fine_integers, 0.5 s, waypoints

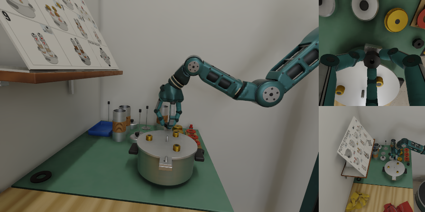R 605 -50 130, 1 0 -100, -94 35 -1, 29, tips 0 -22 152, 20 12 153, -19 11 153. Base. Camera 632 569 341, 2 -97 -22, -100 -4 7
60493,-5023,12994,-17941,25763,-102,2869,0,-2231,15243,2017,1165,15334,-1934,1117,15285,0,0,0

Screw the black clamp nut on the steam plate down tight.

60478,-5001,12937,-6533,30762,80,1061,0,-1370,14762,709,445,14588,-694,336,14580,-13,0,7
